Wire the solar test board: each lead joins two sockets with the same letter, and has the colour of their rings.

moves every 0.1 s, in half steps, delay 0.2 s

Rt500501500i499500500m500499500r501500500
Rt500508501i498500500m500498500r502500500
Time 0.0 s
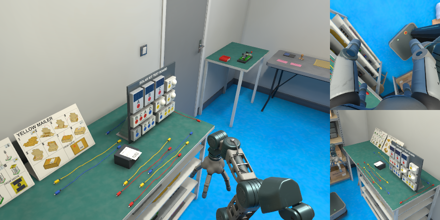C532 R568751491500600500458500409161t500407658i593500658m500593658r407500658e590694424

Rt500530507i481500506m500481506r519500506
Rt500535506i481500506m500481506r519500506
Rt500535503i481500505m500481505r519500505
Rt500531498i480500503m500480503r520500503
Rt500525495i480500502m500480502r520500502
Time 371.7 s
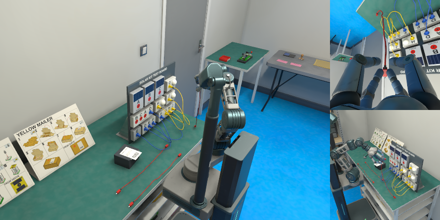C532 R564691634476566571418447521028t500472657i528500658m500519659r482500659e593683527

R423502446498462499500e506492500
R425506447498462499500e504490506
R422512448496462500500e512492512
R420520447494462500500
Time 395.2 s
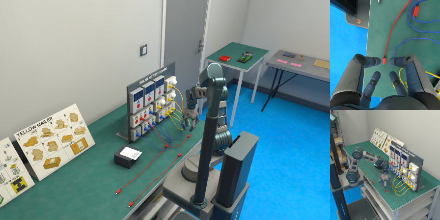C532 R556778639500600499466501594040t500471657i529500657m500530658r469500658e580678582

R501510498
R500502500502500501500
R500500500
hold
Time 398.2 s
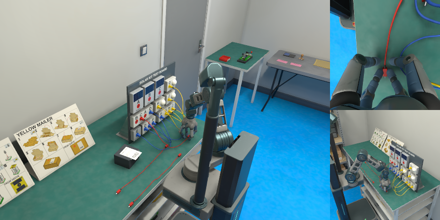C532 R556796639499600499473501596029t500471657i529500657m500519660r481500660e577683590

R498496499500498500500
R497480497505490498500
R495458496511480494500
R496438494511472494500
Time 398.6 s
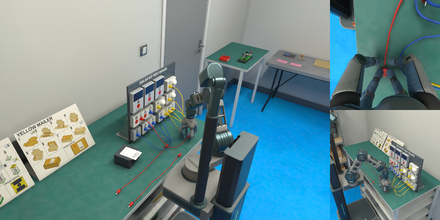C532 R556796639499600499473501596028t500471657i529500657m500518659r481500659e577683590

R496428494508468497500
R497424492508468497500
R499422491510470496500
R500420489515472495500
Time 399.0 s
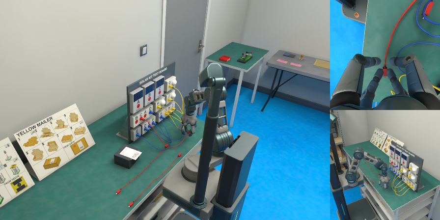C532 R555784638502600506455495589028t500471657i529500657m500518659r481500659e579678581

R499420491519474497500
R499420491519476497500
R496420494518476499500
R491420501520476500500
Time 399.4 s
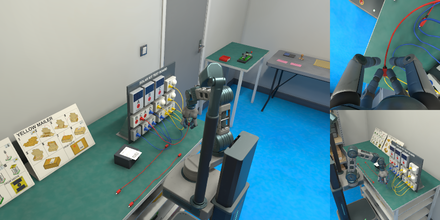C532 R555767637502598517438488577028t500471657i529500657m500518659r481500659e585674567

R487422505520474500500
R481424509517474501500
R477426514514472502500
R469430522512470503500
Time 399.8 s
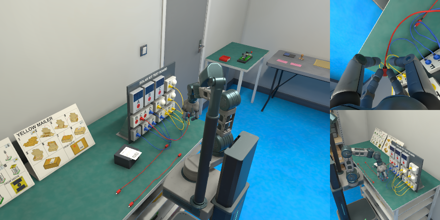C532 R553750637498595531425478562028t500471657i529500657m500518659r481500659e592673557

R463434526510470502500
R456442532510470502500
R450452536509468504500
R445466542509468504500
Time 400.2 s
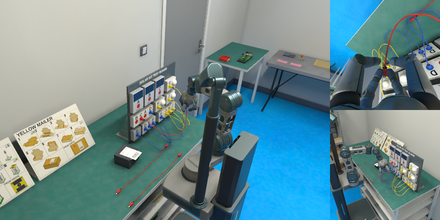C532 R547735641489592538414472542028t500471657i529500657m500518659r481500659e593674556

R441480547509470504500
R437494547507472505500
R437506547505472504500
R441512547503472503500
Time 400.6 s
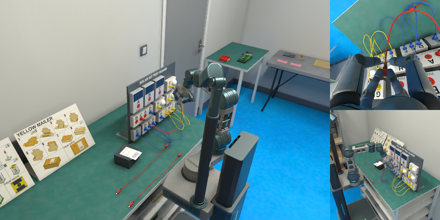C532 R535727649478589540407468520028t500471657i529500657m500518659r481500659e588673562

R445514542501472503500e473514560
R453512535500472500500
R462510528500472500500
R468506524501474503500
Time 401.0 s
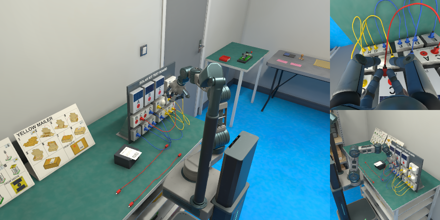C532 R522729659468588536406466500028t500471657i529500657m500518659r481500659e581675574

R477506519502476505500
R487502510503484503500
R494502504
R495500502501498503500
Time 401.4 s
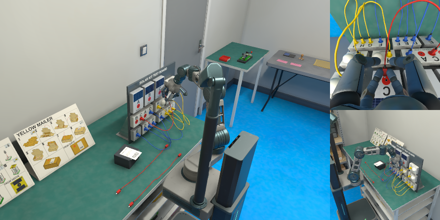C532 R515731664461587530408465482028t500471657i529500657m500518659r481500659e577677584

hold
hold
hold
hold
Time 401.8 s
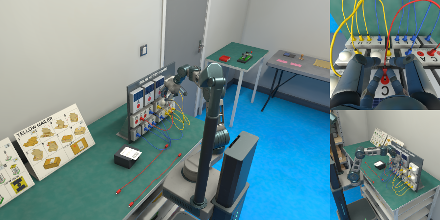C532 R514731665459587529409464478028t500471657i529500657m500518659r481500659e577678585

R494498504
R485496509
R483498510
R487498510
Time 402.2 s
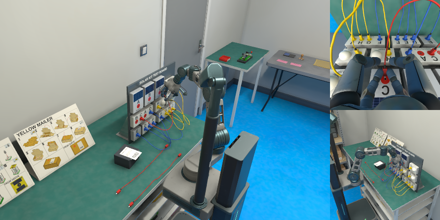C532 R513730665459586529409464478028t500471657i529500657m500518659r481500659e576678585

R493496506502500501500
R496496505505500504500
R495496502506500507500
R494496504507500509500
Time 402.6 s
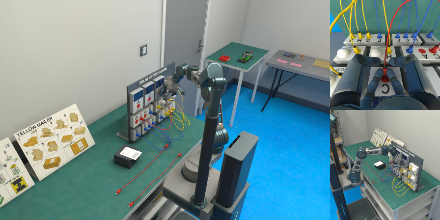C532 R511730667459586529409464478028t500471657i529500657m500518659r482500659e575678588

R494496504507500509500
R494496504507500509500m500497498r504500497
Rm500495497r505500496
R492496503503500503500m500494496r506500496
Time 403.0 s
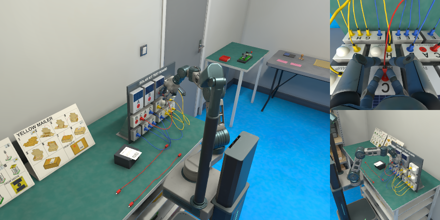C532 R511730667454583533411460477028t500471657i529500657m500518659r481500659e576678585

Rm500493495r511500494
Rm500492496r515500493
Rr516500493
R493494501504500506500
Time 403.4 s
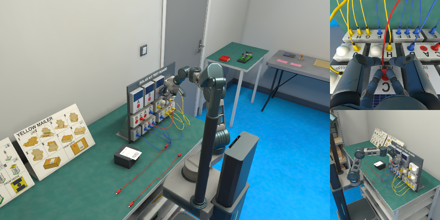C532 R511730667453582534412459477027t500471657i529500657m500517657r480500658e577678585

R490494502505500509500
R490492502507500509500
R490492502509500510500
R488490504510498513500
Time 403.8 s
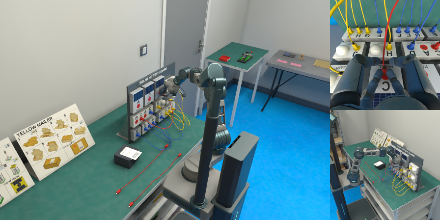C532 R511730667451580535413457476027t500471657i529500657m500517657r481500658e578677584

R490494502507498509500
R492496503506500507500
R495496502503500503500
R496500500
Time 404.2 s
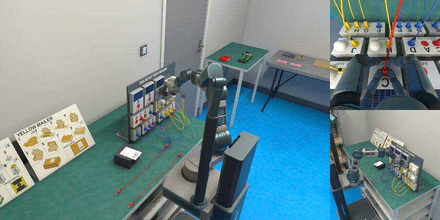C532 R509728668445574539416452473029t500471657i529500657m500519658r482500658e580677581

R495502502
R495502502
R492504503
hold
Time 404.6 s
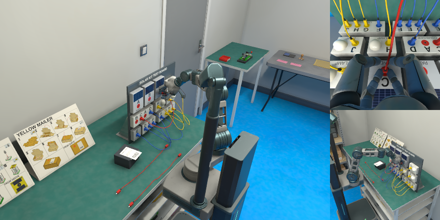C532 R509728668445573540417452473029t500471657i529500657m500519658r482500658e580677581

hold
hold
hold
Rm500508500r493500500
Rm500508499r492500499
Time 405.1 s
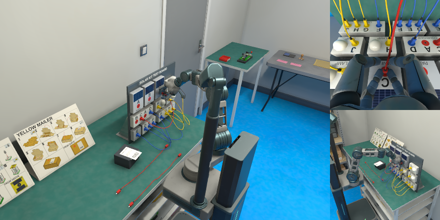C532 R509728668445573540417452473029t500471657i529500657m500519658r482500658e580677581

hold
Rm500507500r494500500
Rm500508503r496500502
Rm500504503r499500502
